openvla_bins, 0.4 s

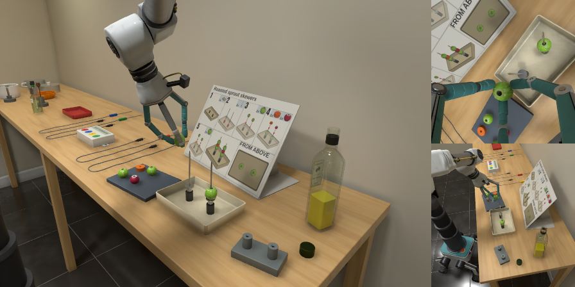R -98 -10 802, 29 71 65, -57 67 -47, 26, tips 0 -20 198, 16 9 199, -16 9 199. Camera 474, 0 -93 -36

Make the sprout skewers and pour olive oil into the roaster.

143 139 132 128 128 128 16 128 128 128 128 128 128 128 127 128
